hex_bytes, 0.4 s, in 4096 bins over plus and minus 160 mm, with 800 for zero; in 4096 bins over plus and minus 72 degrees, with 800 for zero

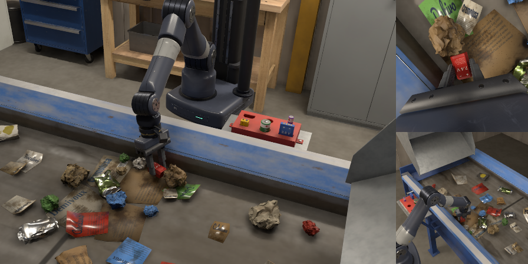R -86 878 1146, 17 98 -14, -65 0 -76, 37. Camera 914, 3 54 84, 100 -5 0

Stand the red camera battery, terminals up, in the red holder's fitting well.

8397FF70C800800800C0B
